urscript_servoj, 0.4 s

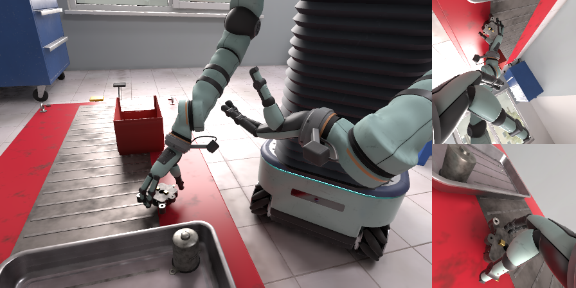R joints 23 10 5 60 -7 -22 39, 468 -322 215, -1 0 -100, 96 -29 -1, 81, tips 13 -9 104, 18 89 104, 3 88 105. L joints 52 -1 -18 46 132 -90 107, 494 -133 509, -2 -79 62, 35 57 74, 81, tips 13 11 103, 18 -89 104, 3 -90 106. Torso joints 22. Camera 874 31 633, -78 -42 -46, -49 87 3
servoj([0.3994, 0.1805, 0.0866, 1.0385, -0.1293, -0.3908, 0.6817]) # right
rq_move(0) # right
set_thumb([0.013, -0.009, 0.104]) # right
set_index([0.018, 0.089, 0.104]) # right
set_middle([0.003, 0.088, 0.105]) # right
servoj([0.9140, -0.0095, -0.3190, 0.7996, 2.2957, -1.5664, 1.8676]) # left
rq_move(0) # left
set_thumb([0.013, 0.011, 0.103]) # left
set_index([0.018, -0.089, 0.104]) # left
set_middle([0.003, -0.090, 0.106]) # left
set_torso([0.022])

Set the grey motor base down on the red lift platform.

servoj([0.3054, 0.2046, 0.0572, 1.3018, 0.0148, -0.5888, 0.6719]) # right
set_thumb([0.013, -0.011, 0.103]) # right
set_index([0.018, 0.090, 0.104]) # right
set_middle([0.003, 0.090, 0.105]) # right
set_thumb([0.013, 0.010, 0.104]) # left
